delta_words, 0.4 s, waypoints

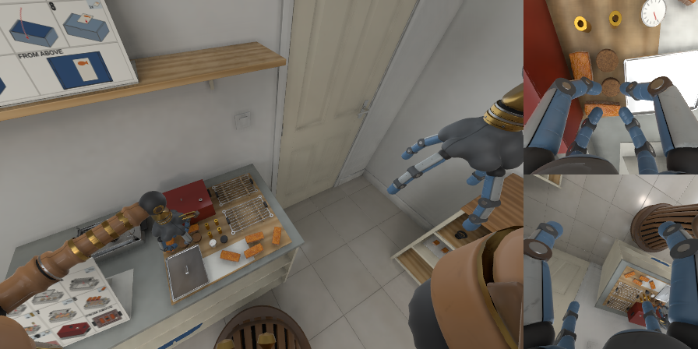R 436 377 300, 0 100 0, -99 0 -12, 195, tips 0 -110 179, 109 0 179, 0 109 179, -109 0 179. L -366 828 353, 0 100 0, 90 0 -43, 50, tips 0 35 179, 35 0 179, 0 -35 179, -35 0 179. Base. Camera 906, 0 75 66, 100 0 0

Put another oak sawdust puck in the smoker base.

R right 0r500500500 L left 1 down 51 near 1 ccw 3 close 1t500499500i500500500m500500500r500500500 B500500500
